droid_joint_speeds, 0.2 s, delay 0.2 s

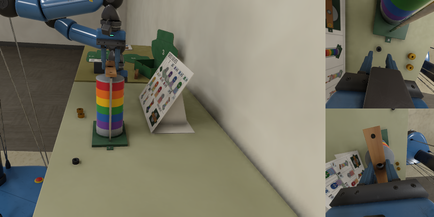R joints -24 35 69 0 -104 -97, 591 7 272, 0 0 -100, -86 -51 0, 34. L joints -1 13 69 14 -75 -62, 533 161 87, 13 -23 -97, -87 -50 0, 40. Torso joints 825. Base. Camera 1046 -815 513, -27 88 -38, 94 33 9

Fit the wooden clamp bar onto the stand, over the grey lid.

[0.00, 0.00, -0.09, 0.00, 0.09, 0.00, 0.74, 0.00, 0.00, 0.00, 0.00, 0.00, 0.00, 0.58, 0.000, 0.000, 0.000, 0.00]
